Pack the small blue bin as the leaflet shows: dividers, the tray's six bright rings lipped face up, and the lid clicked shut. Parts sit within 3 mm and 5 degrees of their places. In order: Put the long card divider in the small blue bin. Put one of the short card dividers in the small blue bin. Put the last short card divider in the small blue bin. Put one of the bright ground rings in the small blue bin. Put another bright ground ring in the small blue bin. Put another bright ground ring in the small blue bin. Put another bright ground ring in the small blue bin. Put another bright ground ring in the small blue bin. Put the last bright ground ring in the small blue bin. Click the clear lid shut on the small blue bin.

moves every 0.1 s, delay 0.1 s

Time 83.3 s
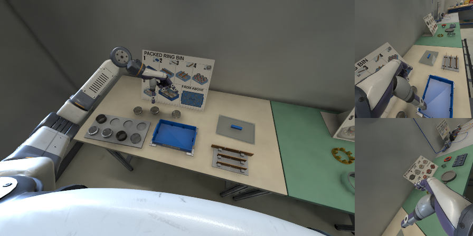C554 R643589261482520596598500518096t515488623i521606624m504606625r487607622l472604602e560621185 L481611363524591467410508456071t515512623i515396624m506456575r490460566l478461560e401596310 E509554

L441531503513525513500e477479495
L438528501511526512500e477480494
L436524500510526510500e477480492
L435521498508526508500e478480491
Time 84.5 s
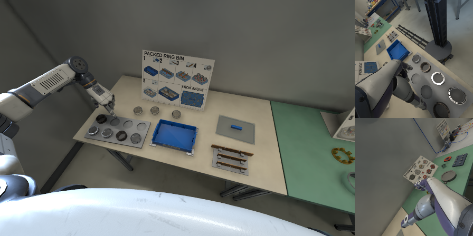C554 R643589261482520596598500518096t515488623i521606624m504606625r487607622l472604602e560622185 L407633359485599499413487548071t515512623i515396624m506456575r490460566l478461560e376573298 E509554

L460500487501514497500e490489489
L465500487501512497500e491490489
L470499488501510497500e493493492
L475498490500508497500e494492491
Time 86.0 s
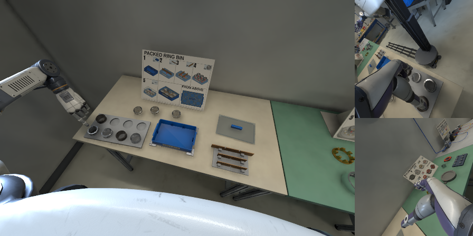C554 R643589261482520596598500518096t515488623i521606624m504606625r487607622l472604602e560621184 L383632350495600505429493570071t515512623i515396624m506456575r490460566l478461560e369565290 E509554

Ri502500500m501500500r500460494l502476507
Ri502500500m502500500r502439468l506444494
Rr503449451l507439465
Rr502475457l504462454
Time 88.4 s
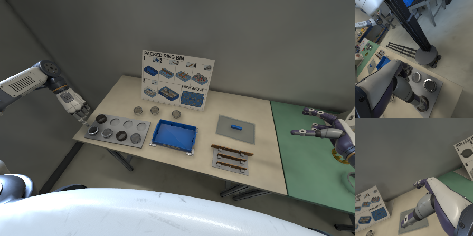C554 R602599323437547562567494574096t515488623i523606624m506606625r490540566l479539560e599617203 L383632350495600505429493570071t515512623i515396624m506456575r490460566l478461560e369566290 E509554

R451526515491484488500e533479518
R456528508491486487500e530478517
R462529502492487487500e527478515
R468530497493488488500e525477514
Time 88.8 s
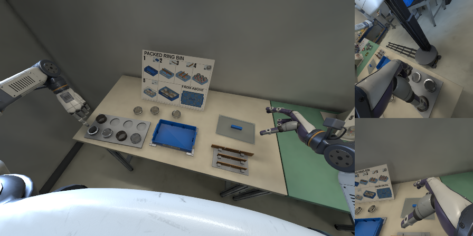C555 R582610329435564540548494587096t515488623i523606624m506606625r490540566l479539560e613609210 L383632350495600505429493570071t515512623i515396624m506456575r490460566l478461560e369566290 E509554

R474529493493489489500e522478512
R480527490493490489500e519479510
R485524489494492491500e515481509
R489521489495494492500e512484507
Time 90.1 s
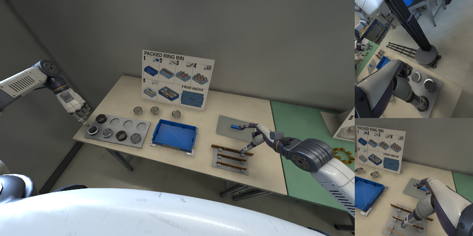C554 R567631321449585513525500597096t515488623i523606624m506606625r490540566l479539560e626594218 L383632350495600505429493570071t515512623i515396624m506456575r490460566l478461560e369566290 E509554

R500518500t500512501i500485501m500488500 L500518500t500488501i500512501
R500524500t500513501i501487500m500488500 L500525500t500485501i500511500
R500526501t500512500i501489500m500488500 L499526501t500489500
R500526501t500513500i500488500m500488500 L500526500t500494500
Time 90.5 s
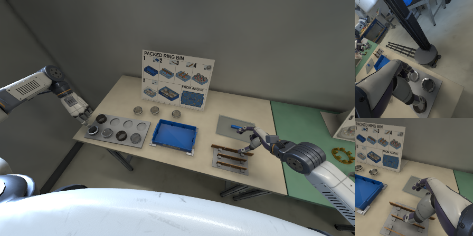C554 R568638321448585513525500597076t515501624i524590625m506594625r490540566l479539560e625597217 L383639350495600505429493570051t515499624i515410626m506456575r490460566l478461560e370568291 E509554

R500525500t500513500i500487500m500488500 L500525500t500496500i500503500
R500524499t500512500i500488500m500488500 L500524499t500487500i500514500m500500497r500500498l501499498
R500522500t500511500i500488500m500488500 L500521500t500495500i500506500m500500499r499500500l501500500
R500514500t500509500i500488500m501488500 L500514500t500502500i500498500r500500501
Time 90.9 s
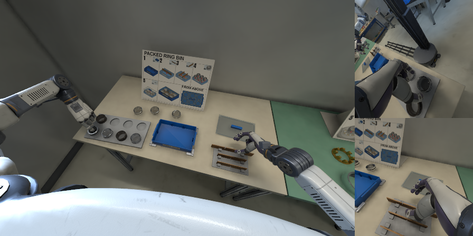C554 R567648321448585513525500597046t515516624i524575625m506579625r490540566l479539560e621601216 L383650350495600505429493570036t515489624i515418625m506456573r490460565l479461559e372572293 E509554

R501506501t500509500i500495500m501488500 Ll500500501
Rt500509500i500495500m500495500 L500501500m500500501
R500500500t500503500m500495500 L500500500
Rt500504500
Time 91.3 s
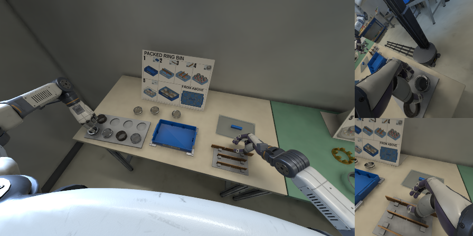C554 R568651321449585513525500597024t515527625i524566626m506567625r490540566l479539560e620603216 L383652350495600505429493570044t515493624i515413625m506456574r490460566l479461560e373574294 E509554

Rt500503499i500498499m500497499
Rt501512497i499494498m500494498r500501498l500500498
Rt500501500i500501500m499500500r500501500l501500500
Ri500502501m500501501
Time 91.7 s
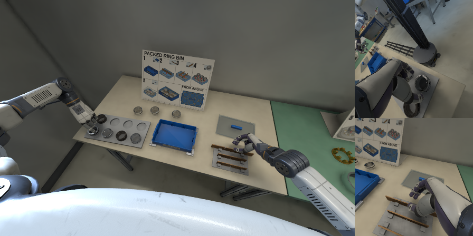C555 R568651321449585513525500597012t516534623i523561624m506561624r490540565l479539559e620603215 L383652350495600505429493570044t515493624i515413625m506456574r490460566l479461560e373574294 E509554

Rm500503501r500500501l500500501
hold
R499504500501500499500t500503500i500498500m500498500
R498512500t501507498i500496499m500496499r500500498l500500498
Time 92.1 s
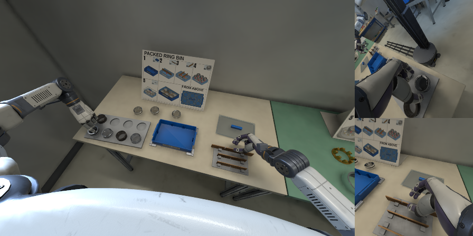C554 R568651322449585513525500597019t515530624i524564626m506564625r490541566l479539560e620603216 L383652350495600505429493570044t515493624i515413625m506456574r490460566l479461560e373574294 E509554

R497518500501500500500t500503499i500498499m500499499r500499500l501500500
R498520501501500500500t500498500i500501500m500501500
R499520500i500502501r500500501l500500501
R499518500
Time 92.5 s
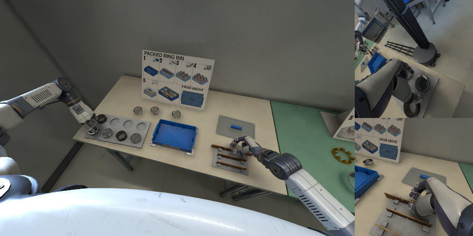C554 R567658322449585514525499597015t515533624i524562625m506562625r490540566l479539559e617606215 L383652350495600505429493570044t515493624i515413625m506456574r490460566l479461560e373574294 E509554

R499513500
R500506500
hold
Rt500504500i500494499m500495500
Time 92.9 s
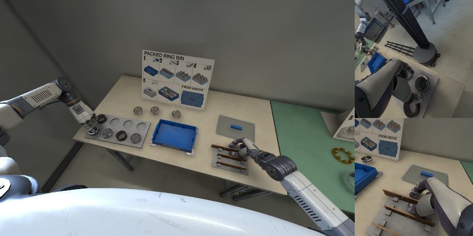C554 R567662322449585515525498597017t515531624i524563626m506563625r490540566l478539559e615608215 L383652350495600505429493570044t515493624i515413625m506456574r490460566l479461560e373574294 E509554

hold
Ri500494500m500495500
Rt500503500i500496500m500495500
R500501500t500503500i500496500m500495500
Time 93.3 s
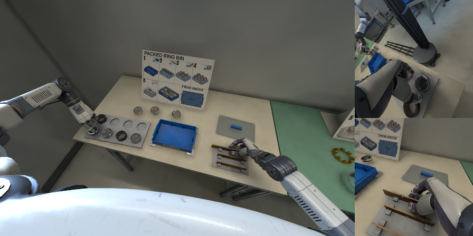C554 R567662322450585515525498597007t515535624i524557625m506558625r490540566l478539559e615608215 L383652350495600505429493570044t515493624i515413625m506456574r490460566l479461560e373574294 E509554

Ri500495500m500495500
Rt500503500i500496500m500495500
Rt500503500i500496500
Rt500501500i499498499m500499499
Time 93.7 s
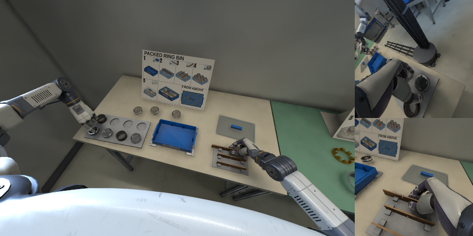C554 R567662322450585515525498597001t515537624i524553626m506553626r490540566l478539559e615608215 L383652350495600505429493570044t515493624i515413625m506456574r490460566l479461560e373574294 E509554

Rt500505498i499497498m500497498r500500499l501500499
Rt500508497i499496498m499496497r500500497l501500497
hold
Rt500506498m499496498r500500497l501500497
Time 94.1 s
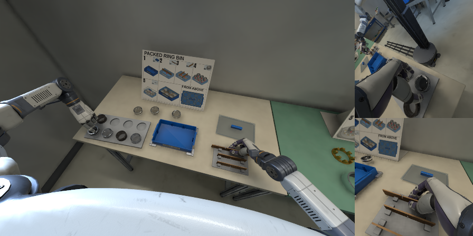C554 R567662322449585515525498597000t515538624i524552625m506552625r490540564l479539558e615608215 L383652350495600505429493570044t515493624i515413625m506456574r490460566l479461560e373574294 E509554

Rt500505499i499497499m500497499r500500497l501500498
R500494500l500500498
R500482500r500501498l500501498
R496469501r500501498
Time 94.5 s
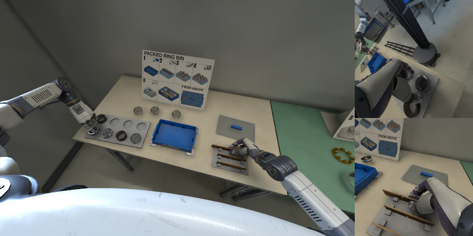C555 R567661322449585514525499597000t515538624i524552625m506552625r490540561l479539555e615608215 L383652350495600505429493570044t515493624i515413625m506456574r490460566l479461560e373574294 E509554

R489460503
R476465507
R461480512500500499500
R450494515499500499500r499501499l500501499
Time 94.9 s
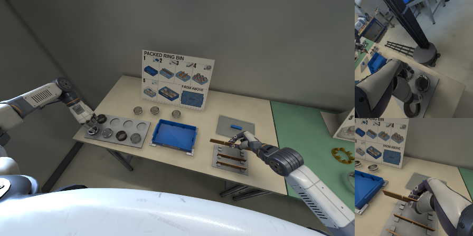C554 R560647324450585515525498597000t515538624i524552625m506552625r490541559l479540554e616608217 L383652350495600505429493570044t515493624i515413625m506456574r490460566l479461560e373574294 E509554

R447498516
R447499515499501499500e460533530
R447500515499501499500
R447500515499501499500
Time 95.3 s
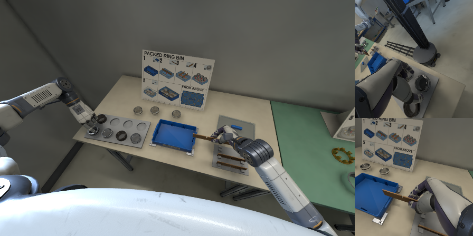C555 R539646330451586514526499597000t515538624i524552625m506552625r490542558l478541553e601623228 L383652350495600505429493570044t515493624i515413625m506456574r490460566l479461560e373574294 E509554

R447499515
R447499515499500499500
R447500515
R447500515499501499500e462506533
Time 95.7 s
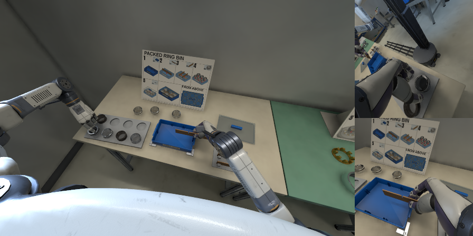C554 R517646336452587513527500596000t515538624i524552625m506552625r490542558l478541553e582632240 L383652350495600505429493570044t515493624i515413625m506456574r490460566l479461560e373574294 E509554

R447499515e476498541
R456503513500501499500e485495538
R468509510e485497522
R481511505499500500500t501507497e488500509
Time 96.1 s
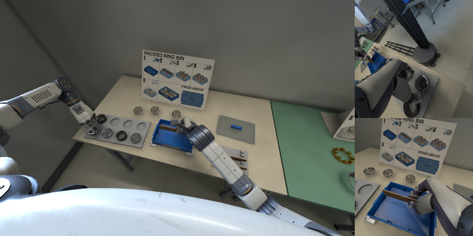C555 R498647341454588513528501596000t515538624i524552625m506552625r490542558l478541553e570632254 L383652350495600505429493570044t515493624i515413625m506456574r490460566l479461560e373574294 E509554

R492506502t501506498
R499502500500500500500
R500501500
R500501500
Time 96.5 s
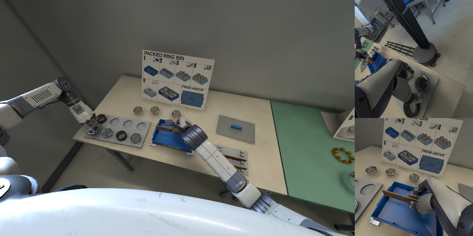C554 R494650342453588512528501596000t515538624i524552625m506552625r490542558l478541553e567632257 L383652350495600505429493570044t515493624i515413625m506456574r490460566l479461560e373574294 E509554

hold
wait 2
R501500500502500499500
R502500501505500498500
R501501500505500499500
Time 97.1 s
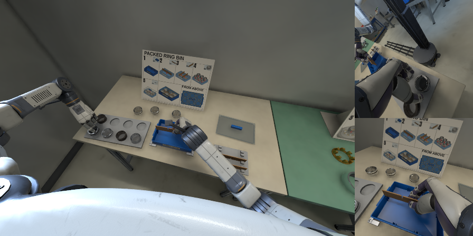C554 R494650343454588513528500596000t515538624i524552625m506552625r490542558l478541553e567633256 L383652350495600505429493570044t515493624i515413625m506456574r490460566l479461560e373574294 E509554

R500504500
R500506500501500500500
R500506500
R500506500
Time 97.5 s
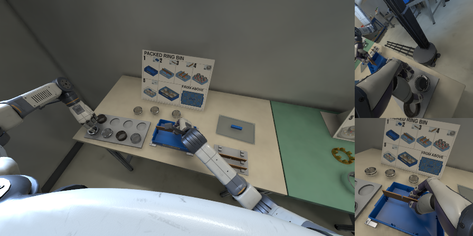C554 R495651343455588517528496596000t515538624i524552625m506552625r490542558l478541553e568633255 L383652350495600505429493570044t515493624i515413625m506456574r490460566l479461560e373574294 E509554

R499504501
R497503501
R498503500501500502500
R500504500501500503500
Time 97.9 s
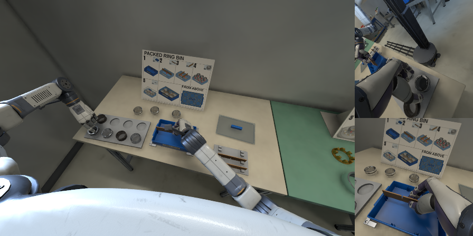C554 R494653343455588517528495596000t515538624i524552625m506552625r490542558l478541553e567633254 L383652350495600505429493570044t515493624i515413625m506456574r490460566l479461560e373574294 E509554

R502505500
R501506500500500502500
R501507499
R501507499
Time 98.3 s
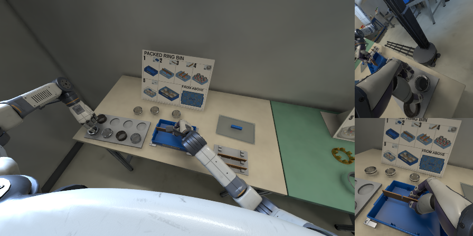C554 R494655343452586518528496596000t515538624i524552625m506552625r490542558l478541553e568633253 L383652350495600505429493570044t515493624i515413625m506456574r490460566l479461560e373574294 E509554

R501506500500500501500
R501506500
R500506500
R500506500
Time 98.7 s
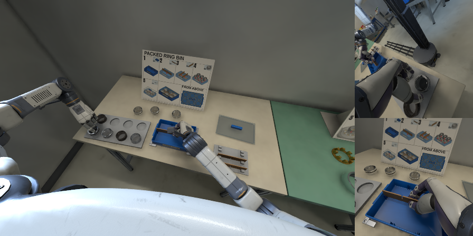C554 R495657343451585518528496596000t515538624i524552625m506552625r490542558l478541553e569634251 L383652350495600505429493570044t515493624i515413625m506456574r490460566l479461560e373574294 E509554

R500506500
R500506500
R500506500
R500506500
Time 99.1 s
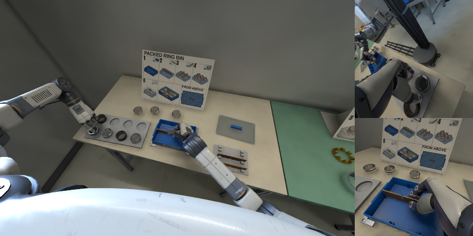C554 R495660343451585518528496596000t515538624i524552625m506552625r490542558l478541553e569634251 L383652350495600505429493570044t515493624i515413625m506456574r490460566l479461560e373574294 E509554

R500505500
R500505500
R500505500
R500504500
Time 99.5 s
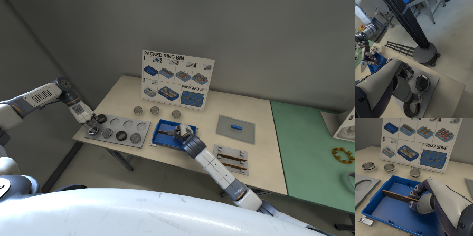C554 R495662343451585518528496596000t515538624i524552625m506552625r490542558l478541553e568634250 L383652350495600505429493570044t515493624i515413625m506456574r490460566l479461560e373574294 E509554

R500503500
hold
hold
Ri499498500
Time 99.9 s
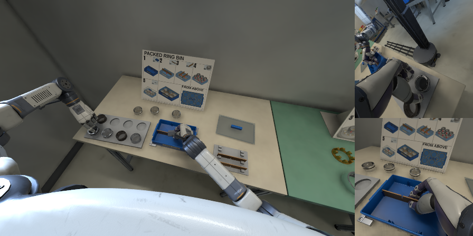C554 R494663343451585518528496596000t516538624i524552625m506552625r490542558l478541553e568634250 L383652350495600505429493570044t515493624i515413625m506456574r490460566l479461560e373574294 E509554

Rt500502500i500499500m500499500
R500501500t500499500i500501500m500501500
Rt500497500i500504500m500503500
Rt500495500i501507501m500505500
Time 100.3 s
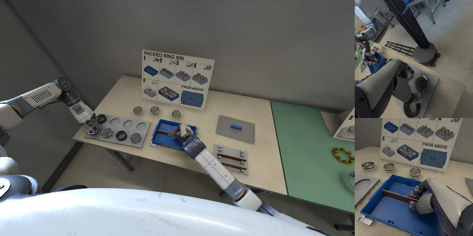C554 R495663343451585518528496596001t516537624i524553626m506553626r490542558l478541553e568634250 L383652350495600505429493570044t515493624i515413625m506456574r490460566l479461560e373574294 E509554

Rt500494500i500508500m500508500r500500502l500500502
Rt500497500
Rr501497504l501497503
R500499500t500501500r500498504l501498504
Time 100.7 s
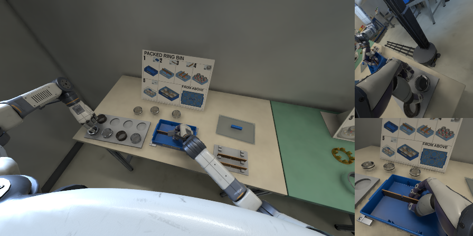C554 R495663343451585518528496596013t515531624i524560626m506560625r490541560l478541554e568634250 L383652350495600505429493570044t515493624i515413625m506456574r490460566l479461560e373574294 E509554

R500489500l501499505e503499503
R500478500t500498500i500503500m500503500r500500502e504498506
R505467498500500498500r500500502l500500502e505497508
R512463494499500495500e508496510
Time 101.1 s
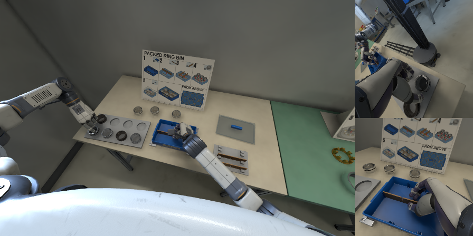C555 R495659343451585518528496596015t515532624i524562626m506562625r490539564l479539559e569634251 L383652350495600505429493570044t515493624i515413625m506456574r490460566l479461560e373574294 E509554

R526472489497500489500r500501501
R538487484495500484500r500501501
R545497481494500481500
R548500480493500480500
